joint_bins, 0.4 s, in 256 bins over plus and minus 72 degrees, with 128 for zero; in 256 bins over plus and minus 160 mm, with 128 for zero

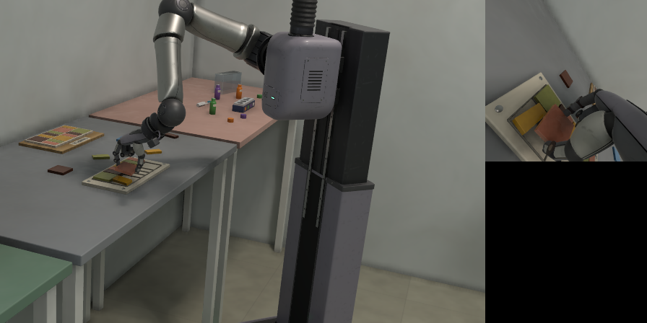R joints 115 8 36 108 73 73 -38, 474 -94 48, 1 -16 -99, 71 -69 12, 28, tips 12 12 104, 13 67 105, 5 38 53, -8 36 47. Torso joints 770. Base. Camera 969 1488 605, -44 -84 -30, -89 44 9

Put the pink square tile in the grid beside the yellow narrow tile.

122 127 127 125 125 128 131 41 128 128 128 128 128 128 128 128 128 128 128 128 127 128 128 128
